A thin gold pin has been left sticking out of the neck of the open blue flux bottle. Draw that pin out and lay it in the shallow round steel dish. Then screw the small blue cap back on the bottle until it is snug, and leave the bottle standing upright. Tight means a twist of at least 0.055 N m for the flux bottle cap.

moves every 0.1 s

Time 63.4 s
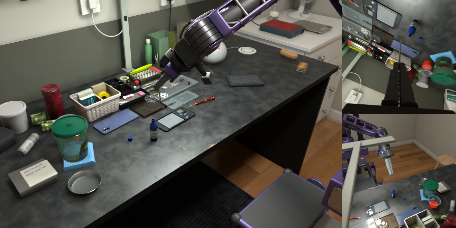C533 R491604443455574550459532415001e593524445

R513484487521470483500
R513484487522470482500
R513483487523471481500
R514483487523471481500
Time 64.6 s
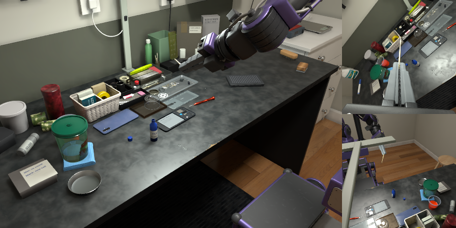C533 R509583426442558557578559520001e612494414

R511487490520482484500
R508490492516486487500
R505493494511490491500
R504495497507494495500
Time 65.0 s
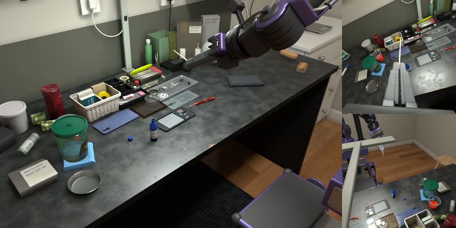C533 R512578422440555558580538546001e618489402

R502497498504497498500
hold
hold
hold
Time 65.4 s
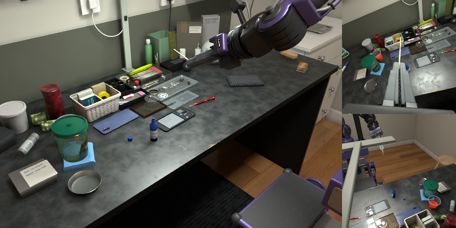C533 R513578422439554558579537549001e618489401

Re500499494
Re500497483
R500500500e500495474
Re499496474
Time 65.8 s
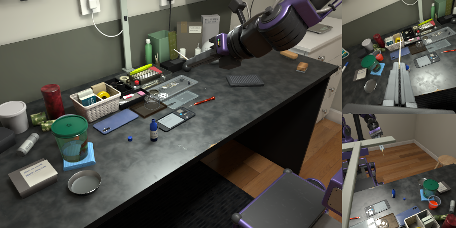C533 R513578422439554559579537548001e619488394

hold
hold
hold
R492506497499495497500
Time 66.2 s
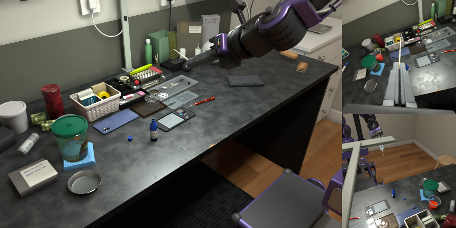C533 R512578422439554558579536549001e618487391

R483514493497489494500
R474523489496483492500
R468528486495479492500
R463533484495475492500e475525555
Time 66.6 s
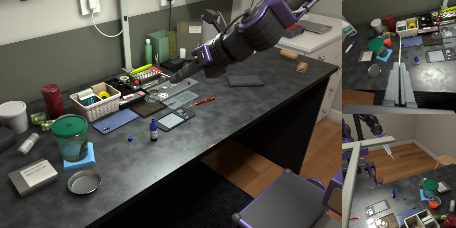C533 R502587417434564540570531564001e611493411

R460534482495472494500e472530550
R458534481496470497500e471536548
R459534481496470500500e472544549
R460533481496472502500e472551548
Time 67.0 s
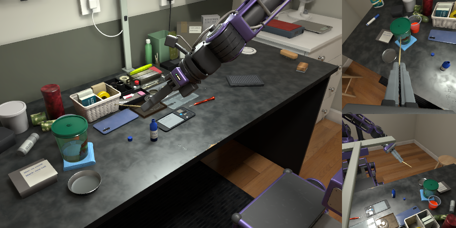C533 R482605407428569501533533588001e598509432

R460531483497475504500e472555542
R464526485498479506500e474548529
R469523487498482506500e479545523
R472520488498484507500e484552525
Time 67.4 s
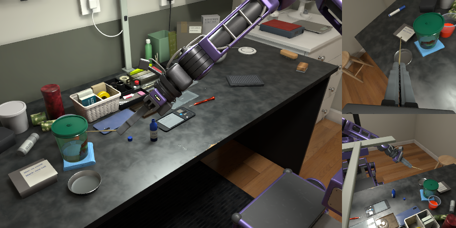C533 R467616400427564476503538593001e585530445

R474519490498485507500e488561526
R476517491498487507500e491566524
R481513493499490506500e494554516
R487509495500492505500e497538509
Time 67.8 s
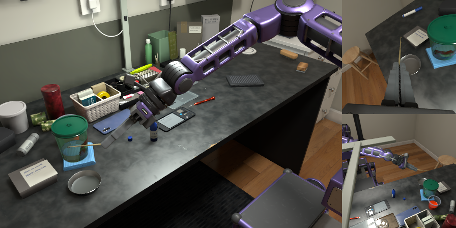C533 R458623396427557461483540590001e581556454

R494504497e498521504
R498501500e499507501
hold
hold
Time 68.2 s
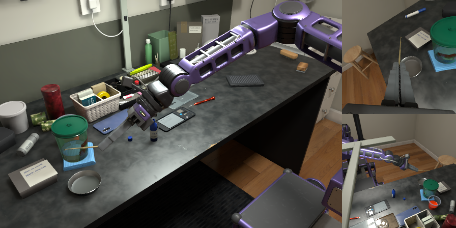C533 R457624396427555460480539590001e580561455

R500501500
R500505500e500504500
R500512500e501512500
R500520500e501520500
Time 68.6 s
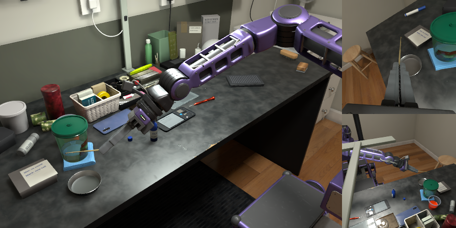C533 R457628396427555460480539590001e580564455

R500525500e500523500
R500527500e499524500
R500523500e500522500
R500521500e500521500
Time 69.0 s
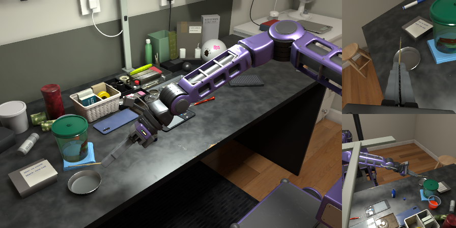C533 R457639396427555460480539590001e580574455

R500519500e501520500
R500513500e502517501
R500504500e503507501
hold
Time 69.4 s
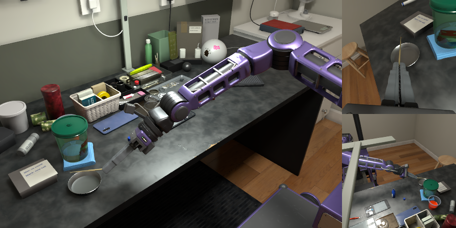C533 R457643396427555460480539590001e580581455

R500501500
hold
hold
R500507500500500501500
